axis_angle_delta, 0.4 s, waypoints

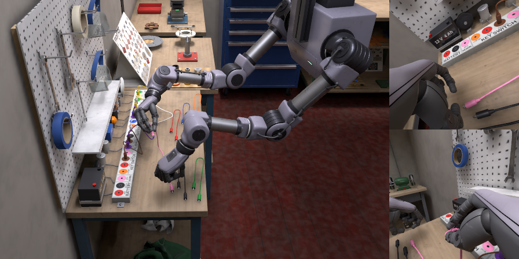R 675 -7 142, -11 75 -66, 89 37 28, 3, tips 15 36 124, 21 54 125, 5 55 126, -12 43 56, -28 40 51. L 646 207 58, -9 2 -100, -100 -2 9, 10, tips 15 -29 108, 22 -64 110, 5 -44 74, -11 -40 66, -27 -38 59. Base. Camera 849 1264 1000, -22 -80 -56, -97 26 0

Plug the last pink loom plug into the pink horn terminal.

right position: 0.0 0.0 0.0; gripper: 0.0; thumb: 0.2 1.3 -0.5; index: -0.1 -0.7 -0.3; middle: 0.0 -0.9 -0.4; ring: 0.0 -0.1 0.0; little: 0.0 -0.1 0.0
left position: -0.1 -0.1 -5.0; rotation: 0.23 0.94 0.26 2.9; gripper: 1.0; thumb: 0.0 0.0 0.0; index: -0.1 0.0 0.0; middle: 0.0 0.0 0.0; ring: 0.0 0.0 0.0; little: 0.0 0.0 -0.1
base: 0.0 0.0 0.0
